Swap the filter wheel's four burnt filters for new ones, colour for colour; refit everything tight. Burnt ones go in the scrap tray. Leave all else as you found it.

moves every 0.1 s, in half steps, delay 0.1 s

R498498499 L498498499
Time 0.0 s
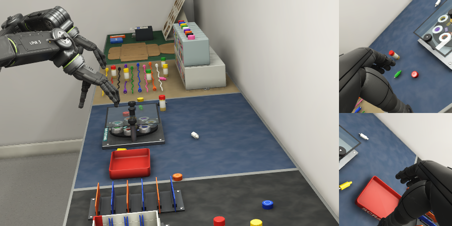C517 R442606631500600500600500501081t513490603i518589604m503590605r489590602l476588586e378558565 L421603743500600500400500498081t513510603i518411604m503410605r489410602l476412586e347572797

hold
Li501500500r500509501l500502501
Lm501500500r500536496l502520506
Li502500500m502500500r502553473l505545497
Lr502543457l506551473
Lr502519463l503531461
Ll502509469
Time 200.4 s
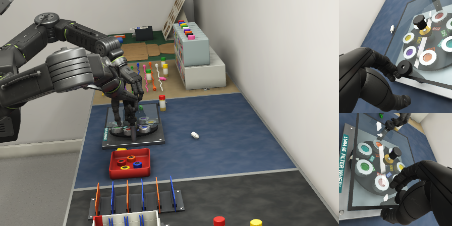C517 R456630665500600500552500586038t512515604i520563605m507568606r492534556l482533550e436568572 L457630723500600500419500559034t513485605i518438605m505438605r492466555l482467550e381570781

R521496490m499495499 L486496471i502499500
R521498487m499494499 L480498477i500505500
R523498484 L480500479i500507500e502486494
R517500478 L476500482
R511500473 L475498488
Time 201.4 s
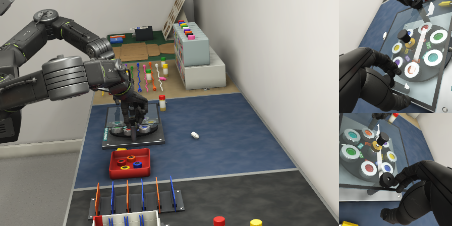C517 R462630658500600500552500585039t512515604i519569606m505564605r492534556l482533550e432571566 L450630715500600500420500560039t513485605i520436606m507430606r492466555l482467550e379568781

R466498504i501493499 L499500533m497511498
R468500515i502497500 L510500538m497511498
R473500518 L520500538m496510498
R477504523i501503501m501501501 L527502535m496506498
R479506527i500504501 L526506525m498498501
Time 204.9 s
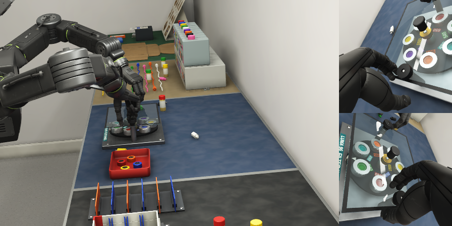C517 R457630666500600500552500586040t512515604i520564606m506571607r492534556l482533550e436569572 L458630721500600500419500559039t513485605i519431606m505437605r492466555l482467550e382571781

R518498505m499493499e505494511 L498498477i500508499
Li500509499
hold
R500498500 Li500502500
R498498499
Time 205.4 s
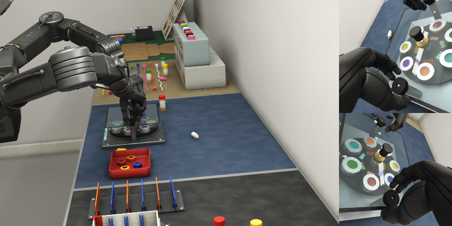C517 R461630666500600500552500586036t512515604i520564606m505564606r492534556l482533550e437568574 L458630716500600500419500559036t513485605i520436605m505437605r492466555l482467550e385570779

R499498497 L496498499
R501500488 L485500497
R504502476 L475500495
R506500470 L470500491
R506500470 L470500491e488494504
R502500472 L471500497
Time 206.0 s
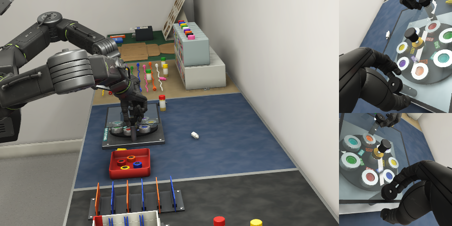C517 R462630663500600500552500586037t512515604i520565606m505564606r492534556l482533550e435569571 L455630715500600500419500559037t513485605i520436605m505435606r492466555l482467550e383570780

R495500475i499495499 L473500504
R487498477i499494499 L475498512m500505499
R479498481i499491499 L478498519m500508498
R473498487i500490499 L483500525m499510498
R469498496i501490499 L493500529m498512498
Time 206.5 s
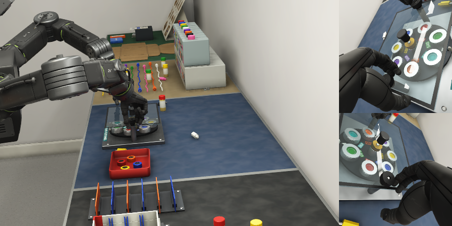C517 R462630657500600500552500585038t512515604i518568605m505564606r492534556l482533550e432571566 L450630716500600500420500560040t513485605i520436605m507429606r492466555l482467550e379570782

R468500508 L502500533m497513497
R473500515i501499500 L513500535m497512497
R478502519i501503501 L521502536m496508498
R478504519i501504501 L523504527
R478506522i500505501m502506501 L523504520m498495502
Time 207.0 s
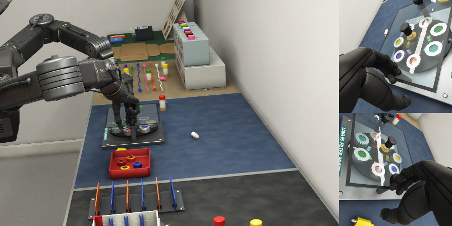C517 R456629657501600500552499585031t512515604i520559605m503559604r492534556l482533550e431571565 L450630721500600500420500560030t513485605i521438605m506446602r492466555l482467550e376572784

R484506528m502509502 L526506515m499495503
R494506530i500501500m502511503e517486528 L529506507i499491501m499495502
R503506528m502514504 L530506499i499488502m501495502
R513506523m502515504 L528504487i500485502
R522506517m501516503 L522504478i501483502m501498500
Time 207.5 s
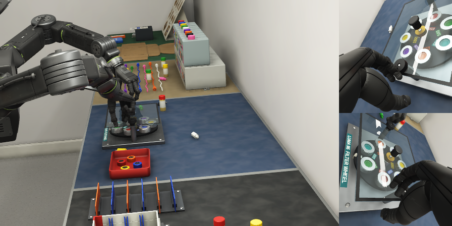C517 R452629663501600500552499586032t512515604i520564605m506556603r492534556l482533550e434568569 L454630724500600500420500559030t513485605i518446604m504439605r492466555l482467550e378572783

R525504510m500510501 L513504470i502481502
R523498501m499500500 L502500468i502487500e520484485
R518496495m498494499 L490496472i502499500
R517496492m499492499 L485496476i501507500
R516500491 L486498481i500508500
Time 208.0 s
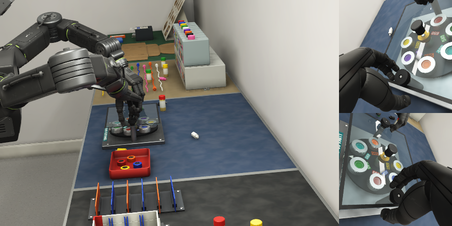C517 R458630665500600500552500586038t512515604i520563605m506569606r492534556l482533550e436568572 L457630719500600500419500559040t513485605i520428606m505437605r492466555l482467550e383570780

R517500490 L488500485i499506500
R513500487m500497499 L488500485
R512498486m500499500 L486498485
R507498486 L483498489
R504498483i499497500 L480498494m501502500
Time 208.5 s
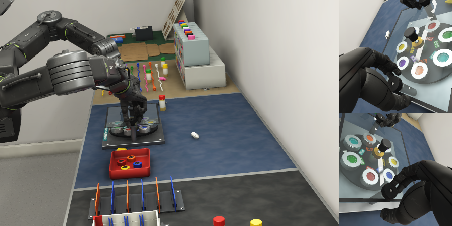C517 R462630663500600500552500586037t512515604i521566606m506563605r492534556l482533550e435570571 L455630715500600500419500559037t513485605i520436606m505435606r492466555l482467550e383569779

R501500481i499496499 L479500498
R498500482i499494499 L480500501m500504500
R492500483 L479498505m500505499
R488498485i500492500 L482498509
R484498484 L484498513m499507498
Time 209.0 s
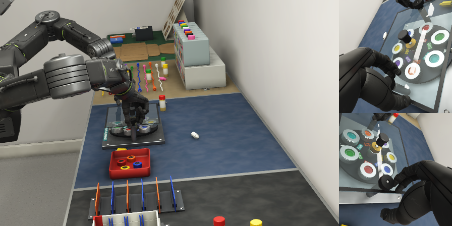C517 R463630659500600500552500585038t512515604i519567605m506563605r492534556l482533550e434571567 L451630715500600500420500559038t513485605i519436606m506432606r492466555l482467550e381569781

R482498488i500492499 L486500517
R478498493i501493499 L489500519m498509498
R477498499 L494500523m498509498
R479500503e497492501 L500500524m497508498
R484500506i501502500 L506500523
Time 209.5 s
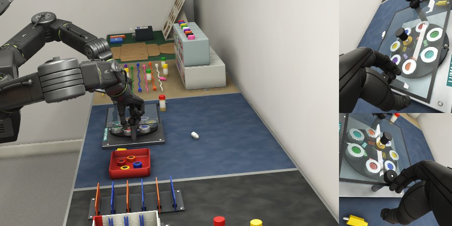C517 R459630656500600500552500585033t512515604i519558604m506563605r492534556l482533550e431572564 L448630717500600500420500560036t513485605i519436606m507438605r492466555l482467550e377571783

R484502509i501504501 L510502521
R483502510i501506501 L511502519m499497501
R481502511i501507501m501501500 L510502517m499494502
R478502514i501507501 L511502519m499492503
R480504518i501506500 L514504519i500497500m500490503
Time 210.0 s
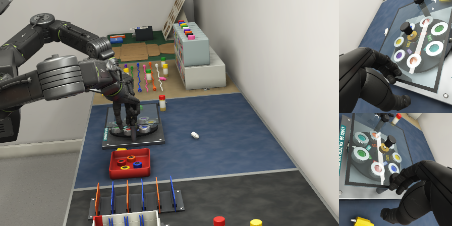C517 R456630657501600501553499585033t512515604i520560605m504561605r492534556l482533550e431570565 L450630721500600500420500560031t513485605i520439606m504445602r492466555l482467550e376572784

R485504519i500502500m502506501 L518504517m500491503
R489506519i499500500m502509502 L519504511i500493500m500493502
R492506519i499499500m502512503 L522504507i500491501m501497501
R492506526m502514504 L529502507i500488501m501501499
R493506532i500499500m502515504 L537502506i500486501m501503499e523492487
